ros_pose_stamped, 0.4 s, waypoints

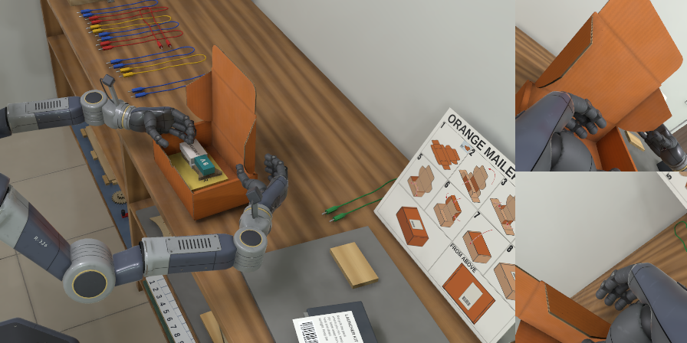R 667 -138 957, -3 100 0, 100 3 1, 52, tips 15 14 124, 21 81 125, 4 80 126, -12 81 122, -28 82 110. L 555 51 927, 17 -98 -8, -99 -16 -4, 52, tips 15 -13 124, 21 -80 125, 4 -80 125, -12 -81 121, -26 -83 109. Base. Camera 165 -1164 1925, 34 68 -65, 91 -41 4
right_pose: {position: {x: 0.6669, y: -0.1377, z: 0.9573}, orientation: {x: -0.491, y: -0.509, z: -0.495, w: 0.505}}
right_gripper: {position: 0.0520}
right_thumb: {thumb_x: 0.0149, thumb_y: 0.0135, thumb_z: 0.1244}
right_index: {index_x: 0.0214, index_y: 0.0806, index_z: 0.1250}
right_middle: {middle_x: 0.0042, middle_y: 0.0805, middle_z: 0.1256}
right_ring: {ring_x: -0.0124, ring_y: 0.0810, ring_z: 0.1218}
right_little: {little_x: -0.0279, little_y: 0.0824, little_z: 0.1095}
left_pose: {position: {x: 0.5546, y: 0.0512, z: 0.9269}, orientation: {x: 0.551, y: -0.486, z: 0.527, w: 0.426}}
left_gripper: {position: 0.0523}
left_thumb: {thumb_x: 0.0148, thumb_y: -0.0128, thumb_z: 0.1244}
left_index: {index_x: 0.0210, index_y: -0.0802, index_z: 0.1255}
left_middle: {middle_x: 0.0043, middle_y: -0.0802, middle_z: 0.1254}
left_ring: {ring_x: -0.0124, ring_y: -0.0812, ring_z: 0.1214}
left_little: {little_x: -0.0265, little_y: -0.0832, little_z: 0.1089}
base: {forward: 0.0000, left: 0.0000, turn_left: 0.000}

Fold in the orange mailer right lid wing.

right_pose: {position: {x: 0.6697, y: -0.1372, z: 0.9558}, orientation: {x: -0.493, y: -0.508, z: -0.493, w: 0.506}}
right_gripper: {position: 0.0517}
right_thumb: {thumb_x: 0.0147, thumb_y: 0.0136, thumb_z: 0.1244}
right_index: {index_x: 0.0214, index_y: 0.0804, index_z: 0.1250}
right_middle: {middle_x: 0.0042, middle_y: 0.0804, middle_z: 0.1257}
right_ring: {ring_x: -0.0132, ring_y: 0.0811, ring_z: 0.1218}
right_little: {little_x: -0.0278, little_y: 0.0829, little_z: 0.1095}
left_pose: {position: {x: 0.5569, y: 0.0517, z: 0.9253}, orientation: {x: 0.553, y: -0.487, z: 0.526, w: 0.424}}
left_thumb: {thumb_x: 0.0149, thumb_y: -0.0126, thumb_z: 0.1244}
left_middle: {middle_x: 0.0043, middle_y: -0.0808, middle_z: 0.1253}
left_little: {little_x: -0.0277, little_y: -0.0829, little_z: 0.1090}
base: {forward: 0.0001, left: 0.0001, turn_left: 0.000}
